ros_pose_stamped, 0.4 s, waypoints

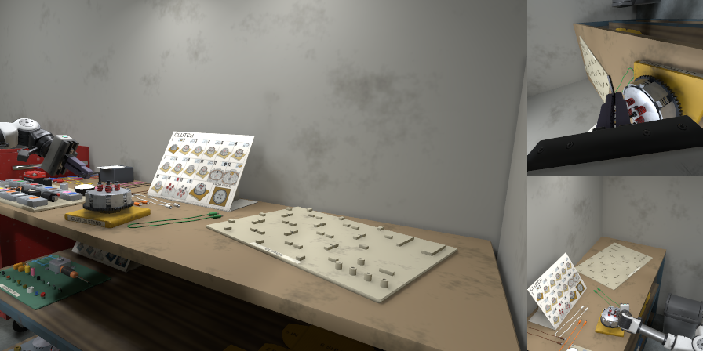R 714 130 148, 21 -85 -49, -14 47 -87, 4. Base. Camera 69 -730 299, 90 41 -14, 42 -91 4
pose: {position: {x: 0.7141, y: 0.1299, z: 0.1482}, orientation: {x: -0.113, y: 0.856, z: -0.502, w: 0.055}}
gripper: {position: 0.0041}
base: {forward: 0.0000, left: 0.0000, turn_left: 0.000}

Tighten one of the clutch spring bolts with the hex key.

pose: {position: {x: 0.7149, y: 0.1286, z: 0.1478}, orientation: {x: -0.151, y: 0.853, z: -0.492, w: 0.082}}
gripper: {position: 0.0002}
base: {forward: 0.0006, left: -0.0003, turn_left: 0.000}
